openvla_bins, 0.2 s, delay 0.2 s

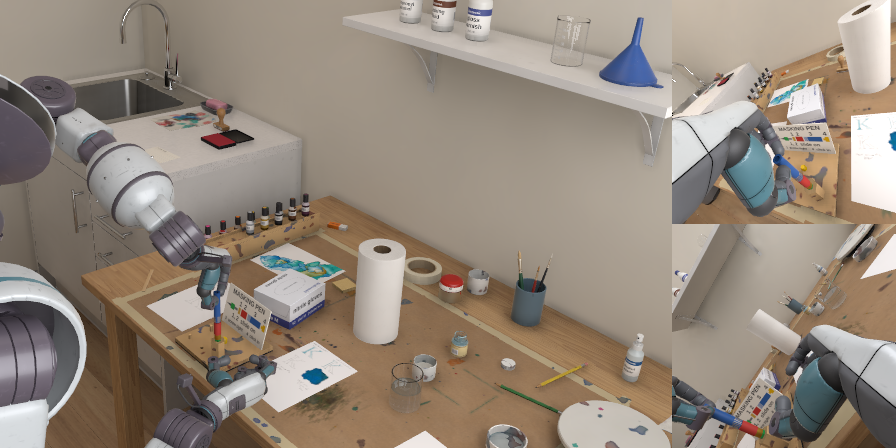R -203 282 1654, -17 -41 90, 98 2 20, 21, tips 24 29 133, 25 87 135, 8 55 93. L -263 166 1721, -1 87 50, -21 49 -85, 7, tips 25 -39 133, 26 -78 136, 9 -54 93. Base. Camera 1854, 5 -89 -44

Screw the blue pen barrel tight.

128 128 128 128 128 128 46 128 128 128 128 128 128 128 128 128 128 128 128 128 128 128 0 128 124 128 129 131 128 128 128 128 128 128 128
